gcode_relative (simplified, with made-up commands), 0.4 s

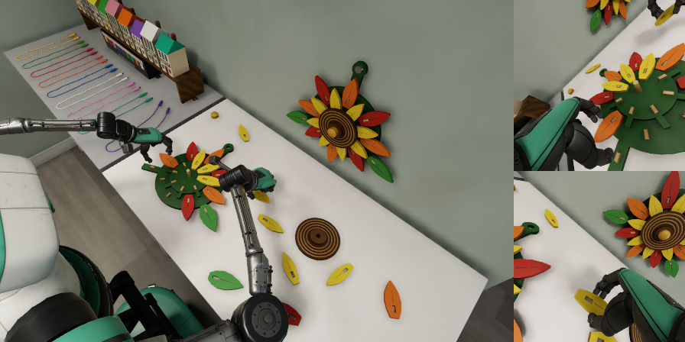R 610 -28 73, 1 1 -100, 100 6 1, 31, tips 15 21 124, 24 67 125, 6 68 125, -10 41 57, -22 40 52. L 469 338 65, 1 0 -100, -99 15 -1, 56, tips 15 -11 124, 24 -82 125, 6 -82 126, -10 -41 65, -21 -40 59. Base. Camera 246 -397 855, 43 44 -79, 71 -70 0

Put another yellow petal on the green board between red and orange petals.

T1 G91 G1 X-58.3 Y76.1 Z0.0 A0.0 B0.1 C-8.4 S16.6
T1 M100 (thumb) -1.3 -0.4 0.3
T1 M100 (ring) 0.1 0.9 -1.0
T1 M100 (little) -0.4 0.9 -0.9
T2 G91 G1 X-24.4 Y4.2 Z2.2 A0.2 B-0.1 C-9.7 S56.1
T2 M100 (ring) 0.0 1.1 0.4
T2 M100 (little) 0.6 0.5 1.1
